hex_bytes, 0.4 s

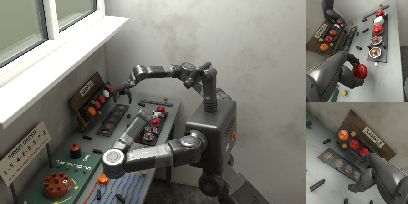R -160 968 1648, 0 100 0, -97 0 23, 73, tips 15 3 124, 24 90 126, 6 91 125, -10 40 66, -22 39 60. L -55 1034 1377, 0 100 0, 41 0 -91, 45, tips 15 -16 125, 24 -76 126, 6 -75 125, -10 -42 56, -22 -42 51. Base. Camera 1132, 1 51 86, 100 -2 0

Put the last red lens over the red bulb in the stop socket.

7F57FB8008008008003E6800800800800800800800800800800800800800800800B5A5467FB80280B446B0380080080080C7FB802800800800800800800800800800800800800
